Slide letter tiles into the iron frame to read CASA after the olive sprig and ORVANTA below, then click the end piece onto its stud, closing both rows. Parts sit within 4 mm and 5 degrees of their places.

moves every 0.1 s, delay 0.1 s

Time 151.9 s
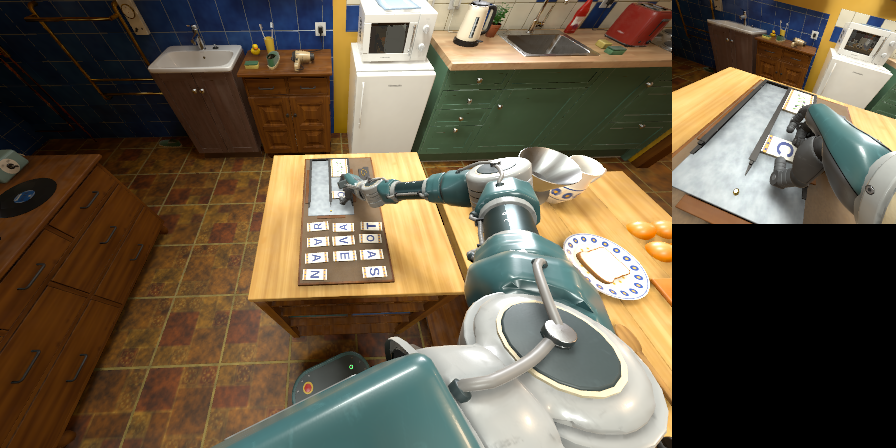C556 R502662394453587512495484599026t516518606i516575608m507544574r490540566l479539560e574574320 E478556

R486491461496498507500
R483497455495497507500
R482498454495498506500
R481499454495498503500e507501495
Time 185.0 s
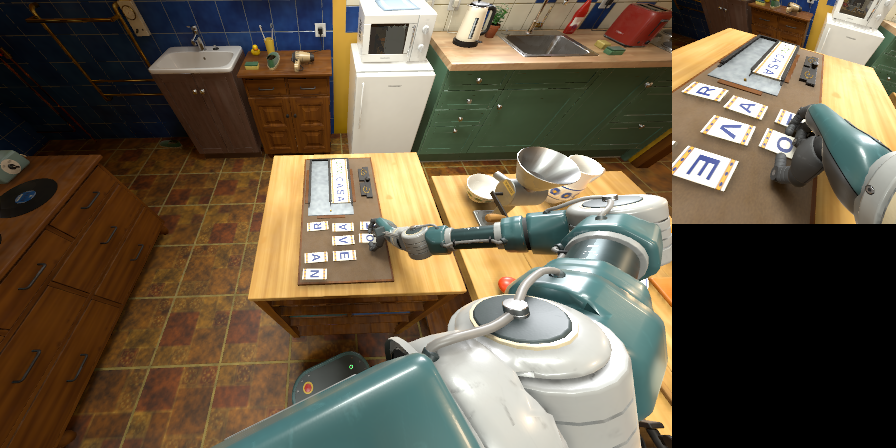C556 R527666347455589500500501600018t517524606i517569607m507544572r490540564l479539558e604569295 E478556

R497485501500500501500i501493498m500500497r500500497l501501498
R492479504500500502500t500504499i501495499m500500497r500500497l501501498
R479483512500500505500t500503499i500496499m500500497r500501498l501501498
R466491521500499507500l500501498
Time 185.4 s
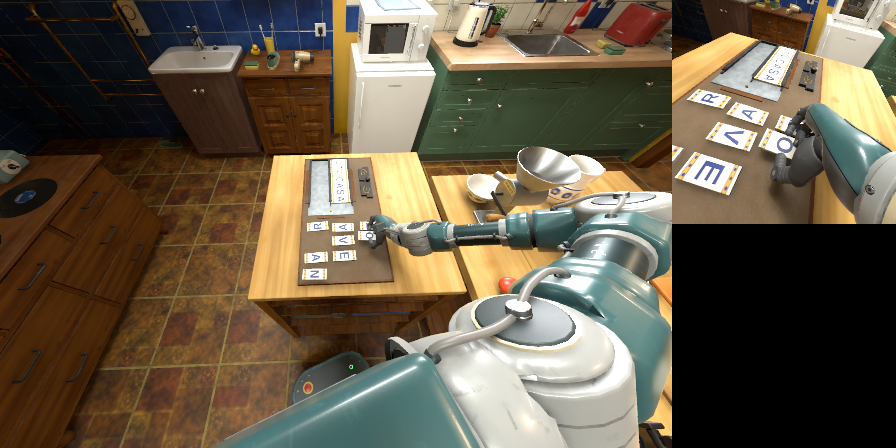C556 R525661348454589499500501600018t517523607i517569608m507544568r490540560l479540555e605567295 E478556

R459497525500498507500e479516522
R458498526500498507500r499501499e476514524
R459498526t500504498i501495498e473513525
R459499525501499500500t500505498m500501499r499501498l500500499e469511527
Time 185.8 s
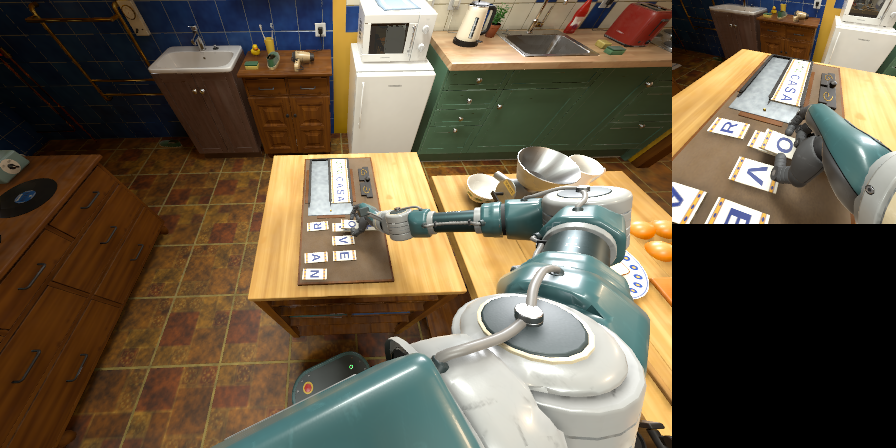C556 R509659358445584498498501600018t517524607i517569608m507544566r490541559l479541553e597572303 E478556

R459500525501499496500i501494498m500501498r500501498l500500498
R459501525500499493500t500506498
R464502522500499492500t500507498i501493497m500500498
R471502517501499493500i501492497r500501499l500501499
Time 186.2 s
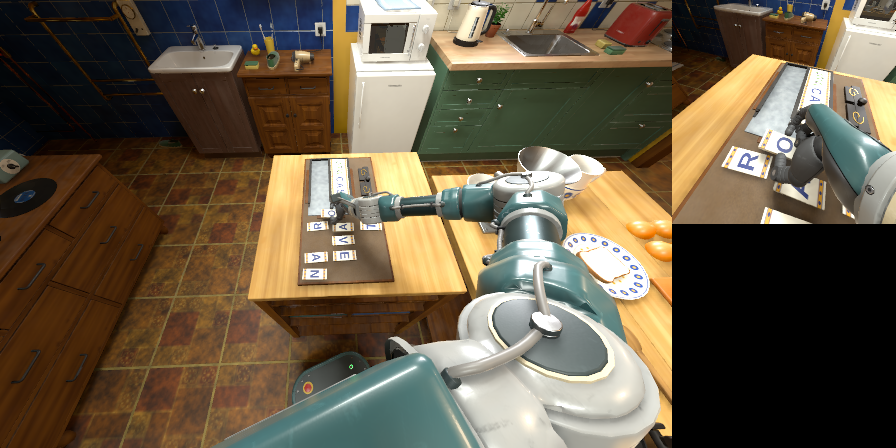C556 R491659370448586497496501600018t517524607i517569608m507545564r490542557l478541552e581576315 E478556

R482503510501499495500
R490504505t501507497
R496503502t500505498i501494498m500501499
Rt500503498i501496498m500501500
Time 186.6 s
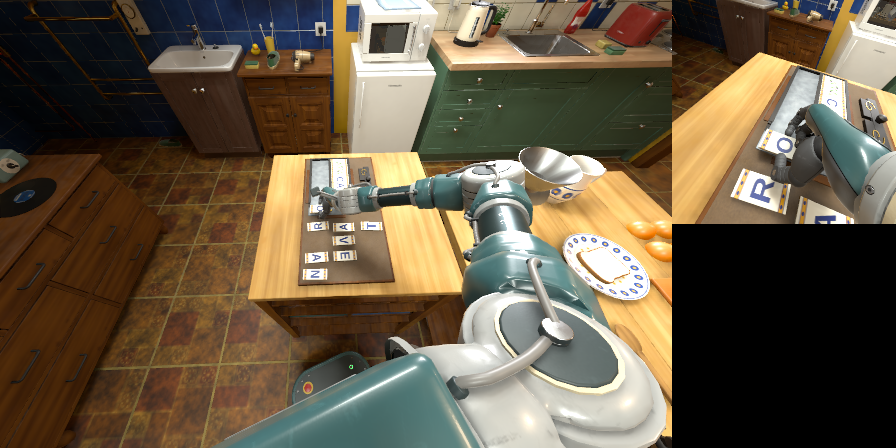C556 R483661375455589497495501600018t517524607i517569608m507544563r490543556l478542551e571576321 E478556

Rm500500501r500500501l501499501
Rm500499502r500499502l501499502
Rt500503499m500499502
R499503500
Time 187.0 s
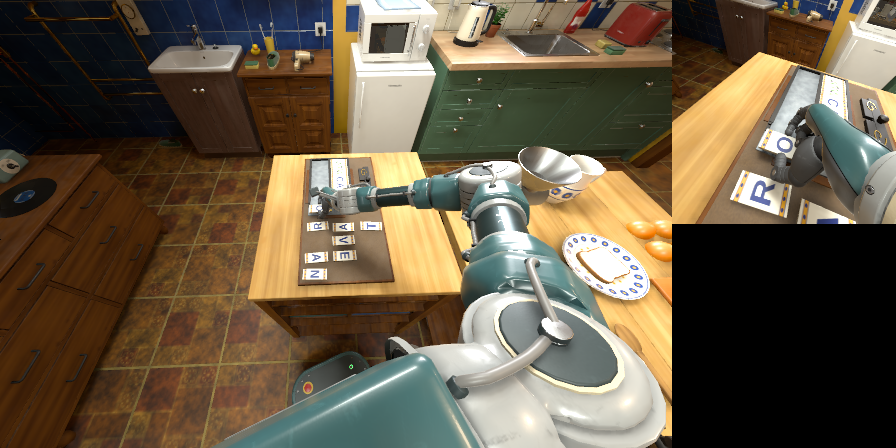C556 R483662375455589497495501600018t517524607i517569608m507545564r490543557l478541552e571577321 E478556

R499507500
R500509500e495503501
R500508499
R500505499
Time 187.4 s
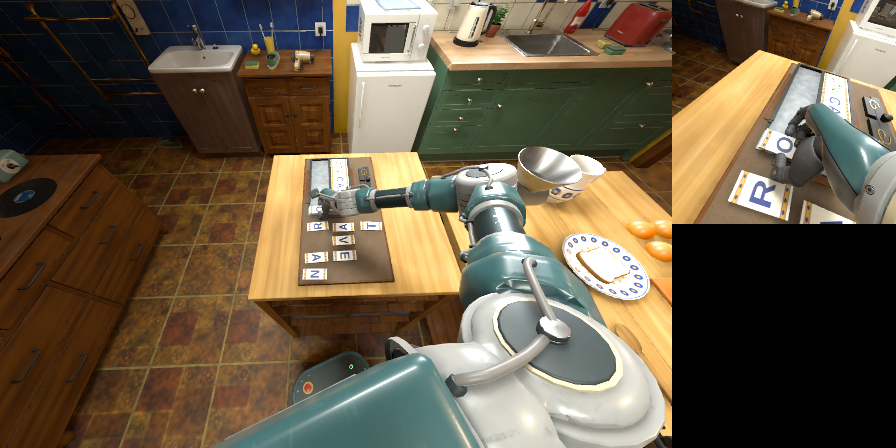C556 R483664376455589497495501600018t517524607i517569608m507544565r490542558l479541553e569578321 E478556

hold
Rt500504499
Rt500505498i501495498r500500499
Rt500504499i500496499m500500499l500500499
R499501499t500501500i500498500m500500499l500500499
R499501501t500499500i500501500m500500501r500500501l500500501
R499501502t500498500i500502500m500500501r500500501l500500501
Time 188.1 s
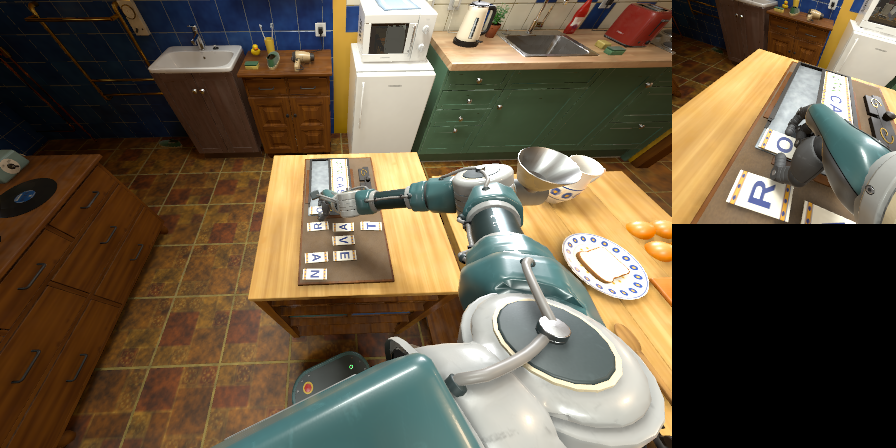C556 R483665376455589497495501600018t517524607i517569607m507544565r490542558l478541552e569579322 E478556

R499500502t500498500i500503500
R500499500502500500500t499497500i499503500
R500498499504500500500t498495500i499505500m500500501r500500501l501500501
R500498499506500500500t498495500m500499505r500500502l500500502
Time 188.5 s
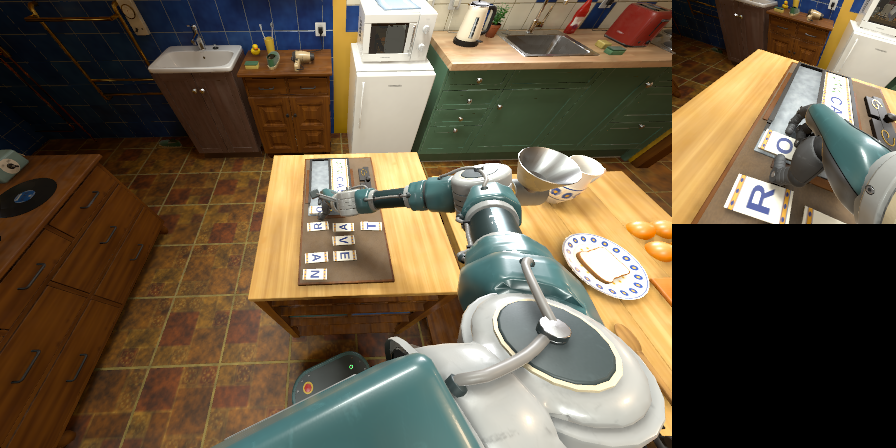C556 R483666377455589498495500600022t517521607i517572607m507544565r490542558l478541553e569579321 E478556

R499497500507500500500t500498500m500500506l500500503
R499499499507500500500m500500506r500500502l500498504
R499498500507500500500m500500504r500500502l501498503
R500498505506501501500t500501500l501499503
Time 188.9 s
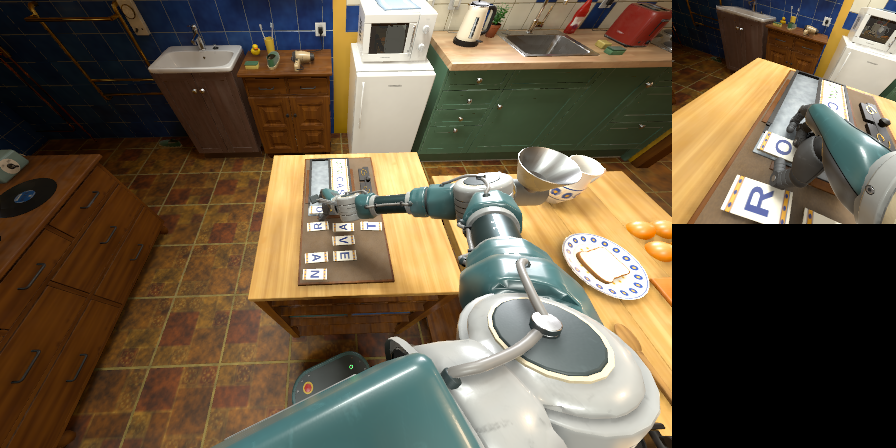C556 R483665378455589505495492600028t516517607i516575607m507544570r490542560l478541555e570582319 E478556

R500499510505501501500m500500502r500500502
R498499518504500500500r500500502l500500502
R498499525
R498500529r500500502e483495510
